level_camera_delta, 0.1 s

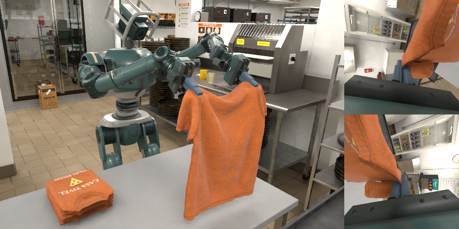R 82 205 813, 50 42 -75, 24 -91 -35, 3. L 293 207 956, 51 43 -75, -24 90 36, 3. Base. Camera 675, 1 32 95, 100 -2 0

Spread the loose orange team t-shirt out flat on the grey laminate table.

R513505481496499497497 L513506481496500498497 B500500500
